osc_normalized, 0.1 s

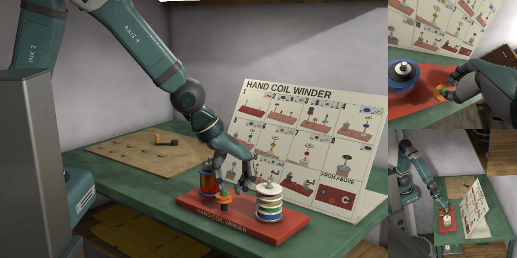R 144 -416 81, -2 11 -99, 16 -98 -12, 22, tips 15 28 124, 24 65 125, 6 65 125. Base. Camera -767 -462 495, 95 13 -29, 13 -99 -4

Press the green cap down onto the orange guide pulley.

[0.001, 0.000, 0.090, 0.000, 0.000, 0.000, 0.70, 0.000, 0.000, 0.000, 0.000, 0.000, 0.000, 0.000, 0.000, 0.000, 0.000, 0.000, 0.000]
